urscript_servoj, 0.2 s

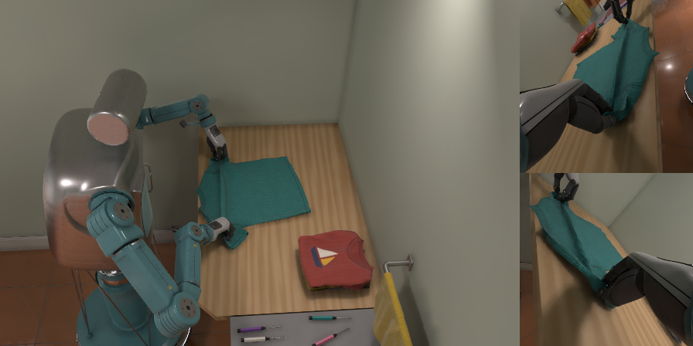R joints 53 48 -86 134 2 -58 61, 389 -63 796, 20 16 -97, 76 59 26, 0, tips 16 43 122, 21 56 125, 4 53 123. L joints 1 42 14 115 72 -82 -43, 398 341 797, -1 0 -100, -61 79 0, 0, tips 15 -41 123, 21 -55 126, 5 -55 124. Torso joints 245. Base. Camera 335 -1179 2220, 11 70 -71, 99 -14 2
servoj([0.9294, 0.8321, -1.5056, 2.3466, 0.0305, -1.0064, 1.0713]) # right
rq_move(255) # right
set_thumb([0.016, 0.043, 0.122]) # right
set_index([0.021, 0.056, 0.125]) # right
set_middle([0.004, 0.053, 0.123]) # right
servoj([0.0180, 0.7360, 0.2474, 2.0137, 1.2496, -1.4244, -0.7422]) # left
rq_move(255) # left
set_thumb([0.015, -0.041, 0.123]) # left
set_index([0.021, -0.055, 0.126]) # left
set_middle([0.005, -0.055, 0.124]) # left
set_torso([0.245])
set_base([0.000, 0.000, 0.0000])

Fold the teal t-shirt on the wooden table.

servoj([0.9244, 0.8242, -1.5067, 2.3387, 0.0240, -1.0063, 1.0722]) # right
set_thumb([0.017, 0.053, 0.118]) # right
set_index([0.021, 0.046, 0.121]) # right
set_middle([0.004, 0.051, 0.122]) # right
servoj([0.0179, 0.7318, 0.2404, 2.0078, 1.2433, -1.4180, -0.7473]) # left
set_thumb([0.017, -0.053, 0.119]) # left
set_index([0.020, -0.045, 0.122]) # left
set_middle([0.004, -0.051, 0.123]) # left
